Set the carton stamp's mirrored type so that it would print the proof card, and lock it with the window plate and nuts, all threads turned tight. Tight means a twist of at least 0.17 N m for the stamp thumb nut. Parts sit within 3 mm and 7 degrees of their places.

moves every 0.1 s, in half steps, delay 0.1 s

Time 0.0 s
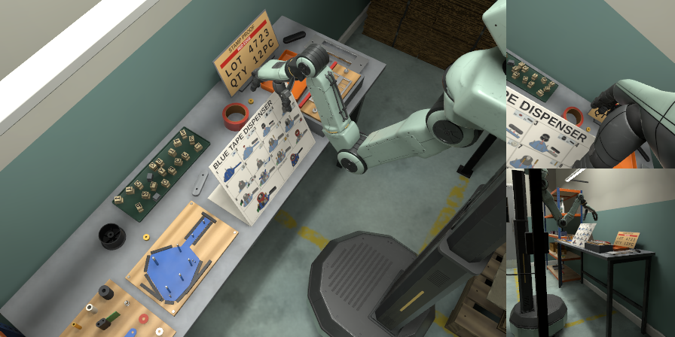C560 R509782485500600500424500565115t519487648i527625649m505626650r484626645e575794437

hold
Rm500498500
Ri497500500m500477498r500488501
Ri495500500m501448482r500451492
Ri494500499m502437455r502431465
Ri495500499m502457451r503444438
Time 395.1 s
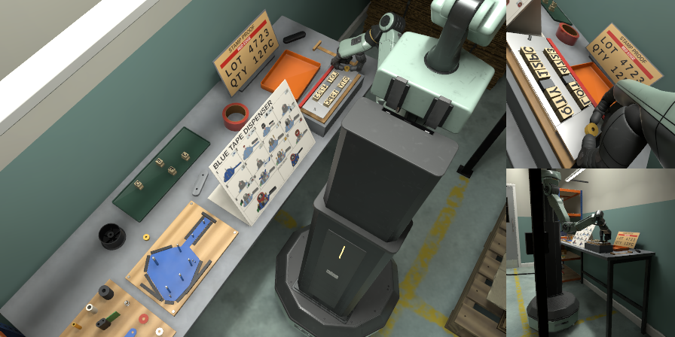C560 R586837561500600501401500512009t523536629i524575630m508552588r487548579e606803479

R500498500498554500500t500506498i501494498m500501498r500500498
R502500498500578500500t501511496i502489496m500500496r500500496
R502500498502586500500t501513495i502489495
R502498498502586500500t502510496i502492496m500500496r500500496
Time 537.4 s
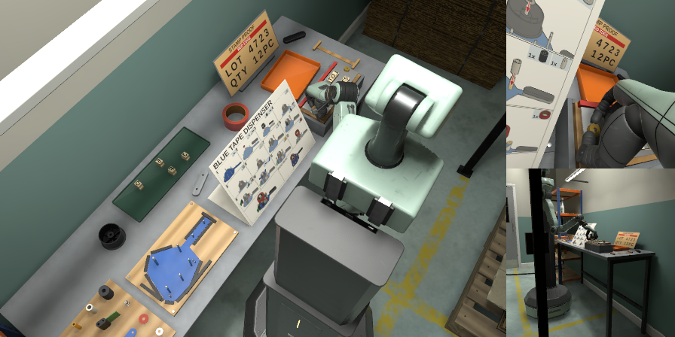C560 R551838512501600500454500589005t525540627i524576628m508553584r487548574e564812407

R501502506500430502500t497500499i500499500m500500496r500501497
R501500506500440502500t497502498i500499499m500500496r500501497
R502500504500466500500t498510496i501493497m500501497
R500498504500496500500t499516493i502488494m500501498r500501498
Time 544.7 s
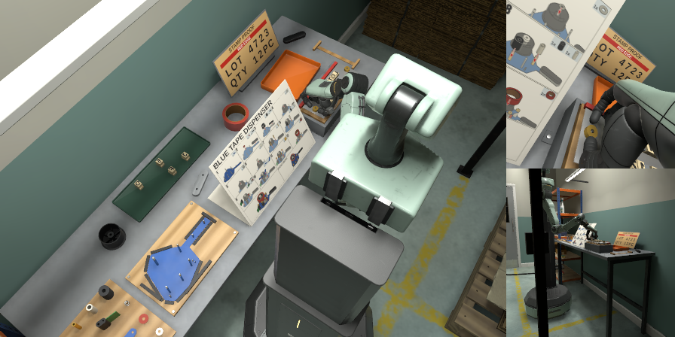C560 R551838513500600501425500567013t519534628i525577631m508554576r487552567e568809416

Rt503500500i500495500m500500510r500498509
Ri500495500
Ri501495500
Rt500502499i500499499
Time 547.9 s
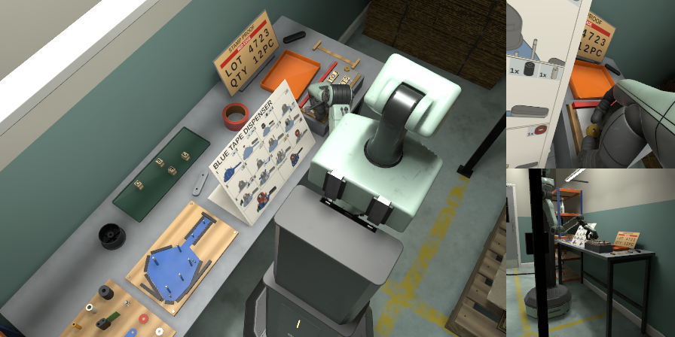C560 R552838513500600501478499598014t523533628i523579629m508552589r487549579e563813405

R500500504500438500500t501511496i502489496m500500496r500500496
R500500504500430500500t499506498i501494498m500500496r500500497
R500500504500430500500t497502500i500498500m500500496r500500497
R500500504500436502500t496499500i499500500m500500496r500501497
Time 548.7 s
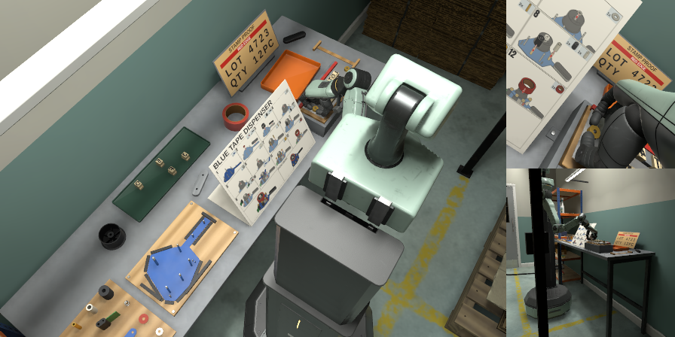C560 R551838513500600500417500556006t526538627i525572628m508553578r487550570e569807419

R503500506500526500500t499520491i503483492
R503502506498550500500r500501499
R504502504500566500500t499521490
R508502505500574500500
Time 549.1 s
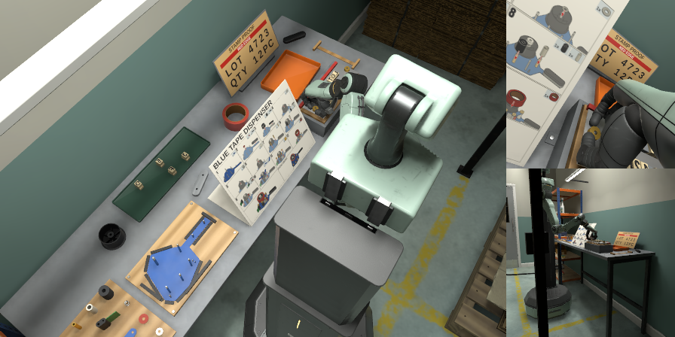C560 R551838512500600500434500575005t523538629i524571629m508554576r487551568e567809415

R510502505500572500500
R512502505502562498500
R512502503502542498500
R516500504500520500500t507520489
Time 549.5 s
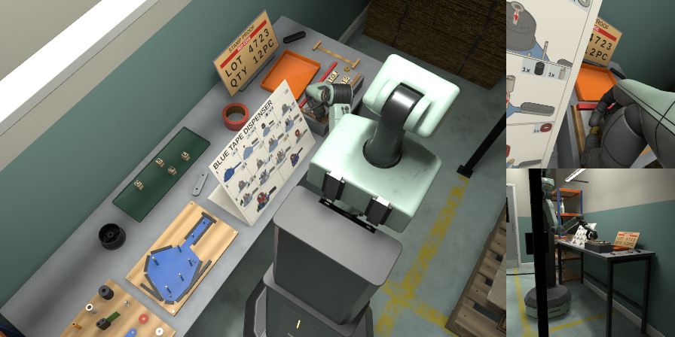C560 R550838512500600500475500597004t518539628i525570629m508554576r487551568e563813405

hold
Rt506519490
Rt505518491i502486492
Rt503508497i501493497
R516500504t500499500i500499500
Ri500501500
hold
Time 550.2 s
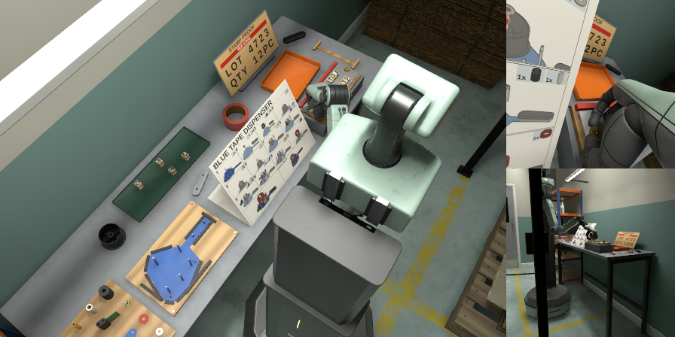C560 R550838512500600500479500598005t519538629i526570629m508554576r487551568e562813404

R514502503t500499500i500502500
Rt499498500i499502500
Rt499494501i498505500m500500502r500499502
Rt501495501i498506501m500499507r500498506
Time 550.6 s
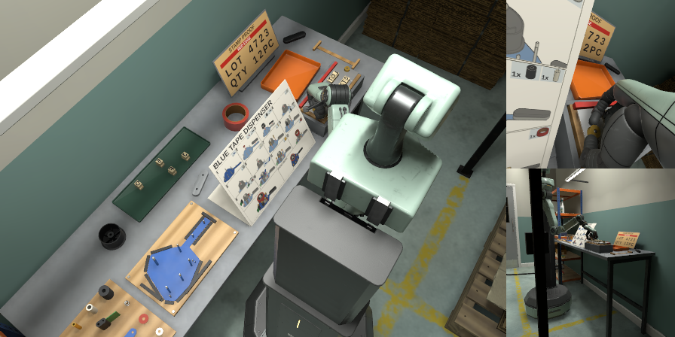C560 R551838513500600500480500598008t519537628i526573629m508554576r487551568e563813405

Rt503496500i498505501m500500507r500497508
Rm500500507r500499507
Rt503498500i499502501m500500507r500500506
R498502500500498500500t501500500i500500501
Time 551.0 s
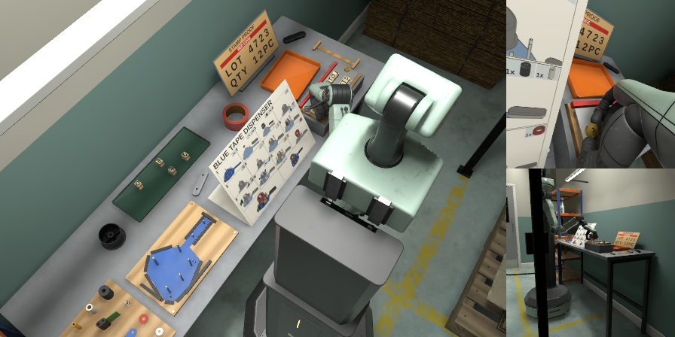C560 R552838513500600500481500598015t521532628i523578629m508553584r487548576e563813405

R498502500500482500500t500504499i500497499m500500501r500500501
R498502502500462500500t500508498i501493498m500500496r500500496
R500502502500444500500t500510497i501492497r500500496
R500500504500432500500i501495499m500500496r500500496
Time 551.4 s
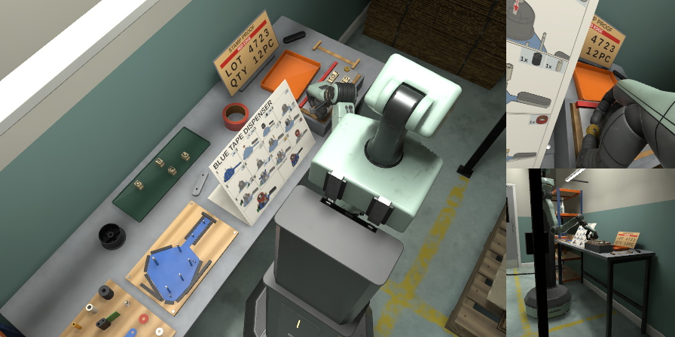C560 R552838513500600500461500592007t523537627i524574628m508553586r487549577e564813406

R500500504500428500500t500503500i500498501m500500496r500500497
R500500504500432500500t498501500i500499501m500500496r500500497
R501500506500452502500t498508497i501494497m500500496r500501497
R501500506498478502500t499515493i503487493r500501497
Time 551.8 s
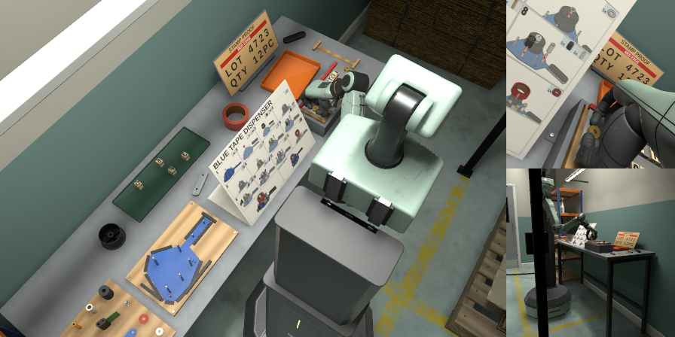C560 R551838513501600501424500565006t525537628i524572629m508553581r487549573e568809416

R501500506498508500500t499518492i503486492m500501497r500501497
R501500506500540500500t499520491i503483492
R502500504500562500500m500501498r500501498
R504502502500572500500
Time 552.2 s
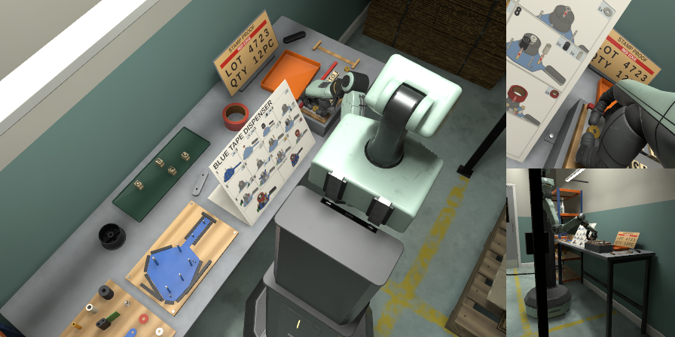C560 R551838513500600500431500572006t525538628i527571630m508554577r487550569e568809416

R504502502500572500500t501520489i500484490m500500499r500501499
R506502503500564500500
R508502503502550500500
R510500503502528498500t507519490i500484491
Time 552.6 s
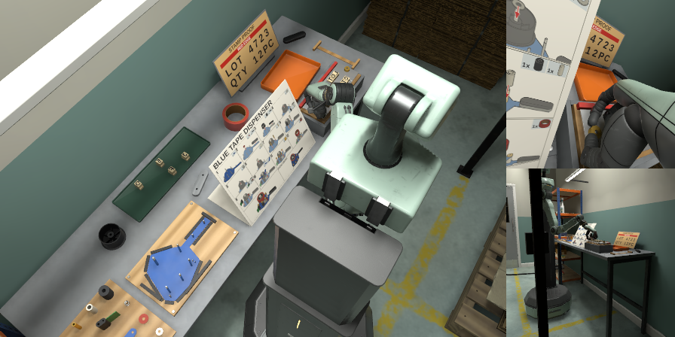C560 R551838512499600500473500596004t519539628i527570629m508554576r487551568e563813406

hold
hold
R504500504t505520490i494485491
Rt502513494i493491495
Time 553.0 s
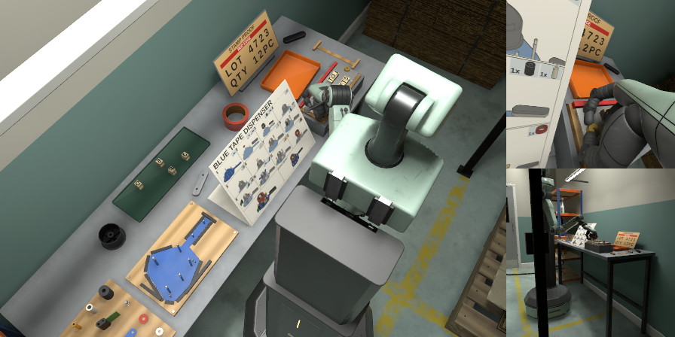C560 R552838512500600501480499598001t523540628i535567628m508554576r487551568e563814404

Rt501502499i499498499
Rt501499500i504499499
Ri504500499
Rt500499500i502501500
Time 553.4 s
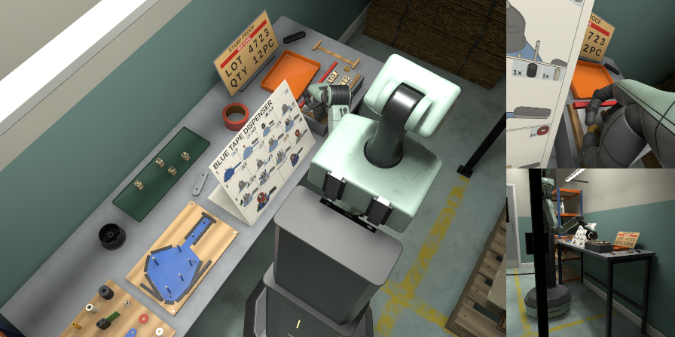C560 R551838512500600501480499598003t523539628i532568629m508554576r487551568e563813404

Rt499499500i501501500
Rt499496500i498507501m500499505r500498505
Rt499494501i494509502m500498509r500497507
Rt499495501i492507501m500498509r500498508
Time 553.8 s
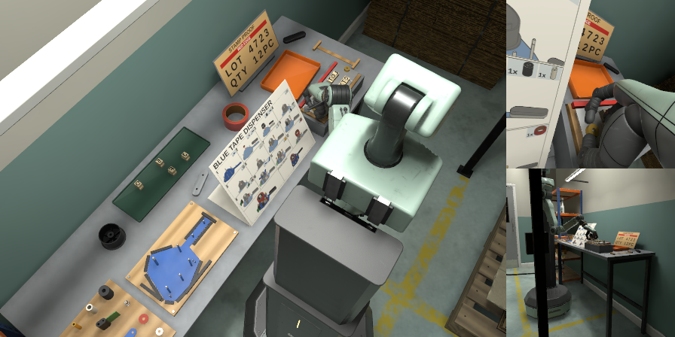C560 R552838513500600501480500598009t523535628i533573629m508553579r487550571e563813404

Rt499497501i493504501m500500507r500499506
Ri494502500m500501504r500500504
Ri495501500m500501503r500500503
R500502500500492500500t500501499i498500500
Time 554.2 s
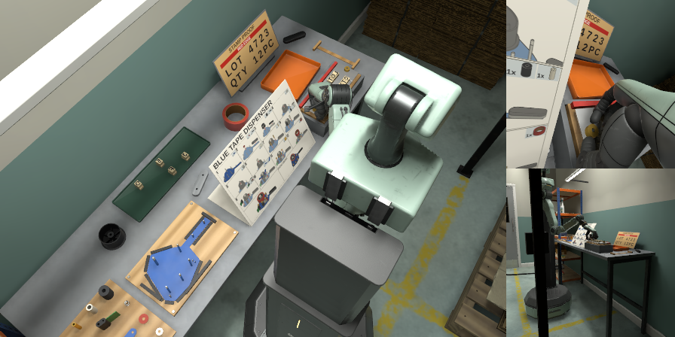C560 R552838513500600501480500598014t522532629i524578630m508552588r487548579e563813405

R500502500500470500500t501504499i500497500m500500499r500500499
R498502502498450500500t501506498i501494498m500500496r500500496
R498502502498436500500t501507498i501494498
R498502502500428502500t500499501i499504502m500500502r500500502
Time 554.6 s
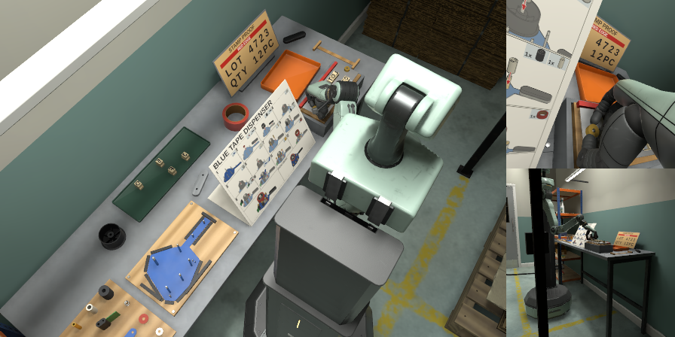C560 R552838513501600500454500589008t522536627i524574629m508553586r487548577e564812407

R500500504500430502500t500497502m500500503
R500500504500442500500t499501500i500499501r500500502
R500502504500466500500t500510496i502489496m500500498r500501498
R500502502t501518492i503482492m500500496r500500496
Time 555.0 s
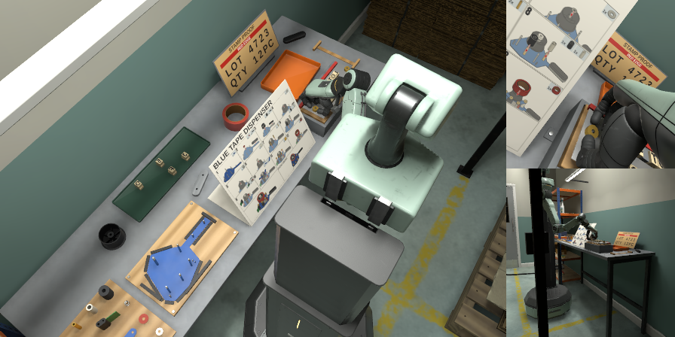C560 R551838513500600501419500558009t523535628i524575630m508553588r487548579e568808418

Rt501518492i503485492
R500500500498508500500t501519492i503483492m500500496r500500497
R500500500498530500500m500500496r500500497
R502502500500554500500t502519491i503483491m500500496r500500497
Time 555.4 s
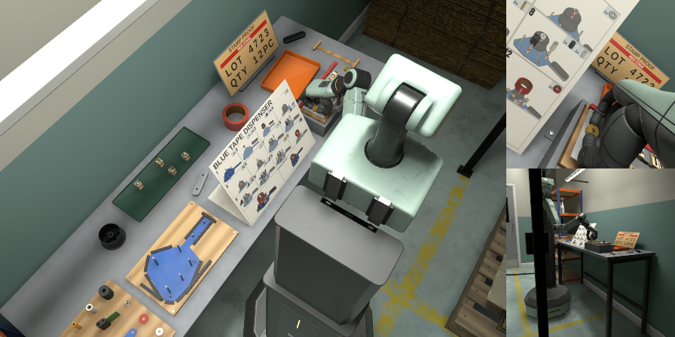C560 R551838513500600500419500558006t523538628i524572629m508553584r487548575e569807419

R502502500500568500500m500500496r500501497
R504502500498574500500i504482490m500500496r500501497
R506502503500570498500
R508502503500560498500t508520490m500501498r500501497
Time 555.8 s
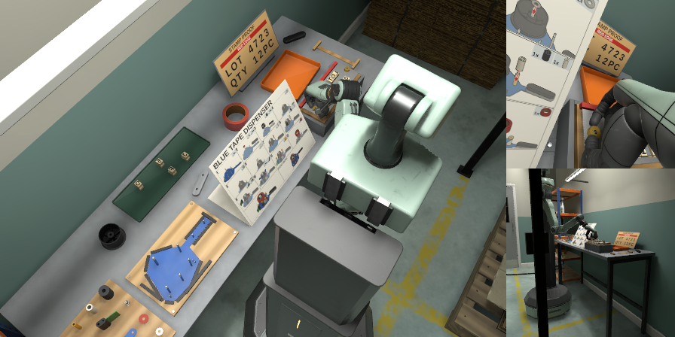C560 R551838513499600500459500591006t517537629i524572630m508553578r487549571e565812409

R510502501500536500500
R510502501500514500500
R512502501i503484491m500501499r500501499
R510502501
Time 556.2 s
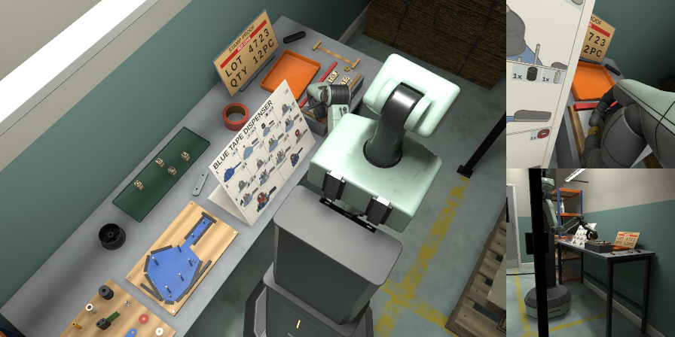C560 R550838513499600501479499598006t518538628i525571630m508554576r487550568e563813404

Rt505516492i499487492
R502500502t499504498i493497498m500499500
Rt498498501i494503501m500499501r500499500
Rt499497501
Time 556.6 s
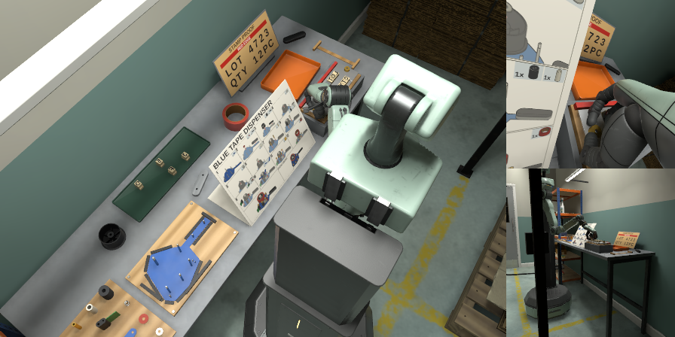C560 R550838512500600500480499598003t521539628i528569629m508554576r487551568e563813404

Rt499497500i499503500
Rt499498500i499502500
Rt499497500i499503500
Rt500496500i500504500
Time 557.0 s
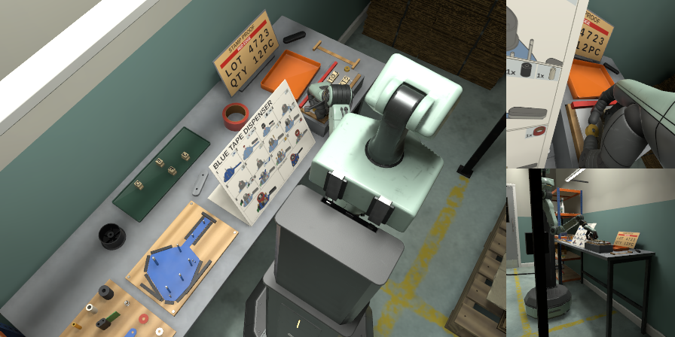C560 R552838513500600500480500598009t520535628i527573630m508554577r487550568e563813405

hold
hold
hold
Rt503502501i497503501m500499513r500498512
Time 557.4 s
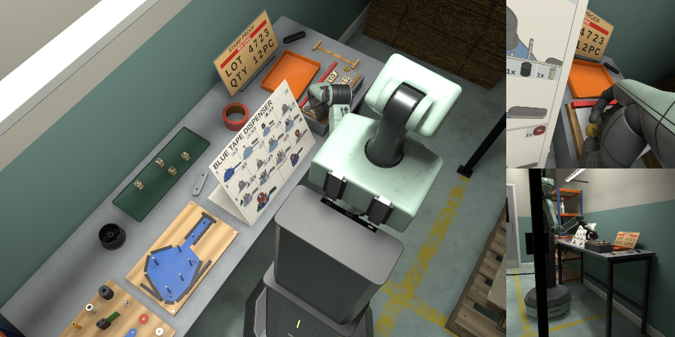C560 R552838513500600500480500598014t520532628i527577630m508554577r487550568e563813405

R500500500500498500500t503501500i497500500
R500502500500480500500t502504499i498497499m500500506r500500506
R500502502500456500500t501505498i500495498m500500496r500500497
R500502504500440500500t500504499i500497499m500500496
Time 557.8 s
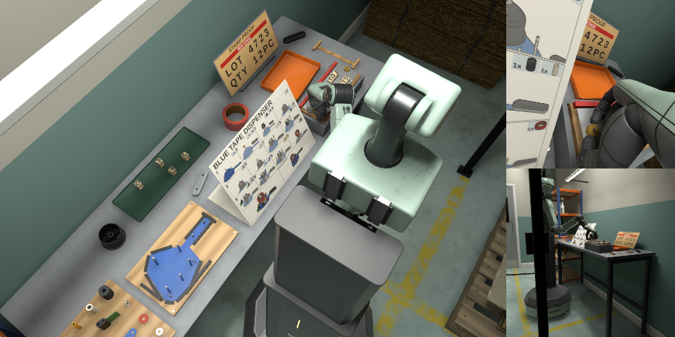C560 R552838513500600500469500595010t522535628i524575629m508552587r487549578e563813405

R500500504500430500500t500499501i499504502m499500500r500500499
R500500502500428500500t500497502i499506503m499500506r500500505
R500500504500434500500t499498501i499503502m500500505
R498502504498456502500i500497501
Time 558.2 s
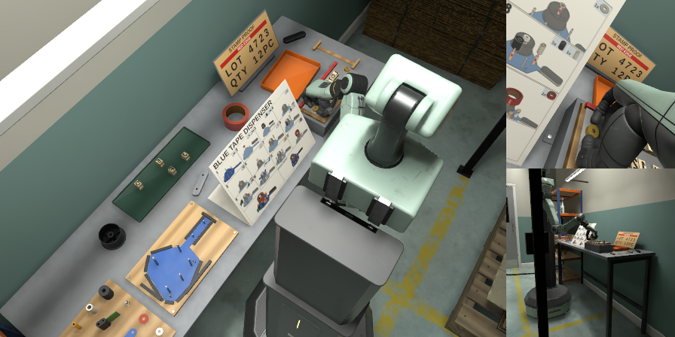C560 R552838513500600501431500572011t523535628i524577630m508552587r487548576e567810414

R500502502498482502500
Ri501496501
Ri501496501
Ri501495500
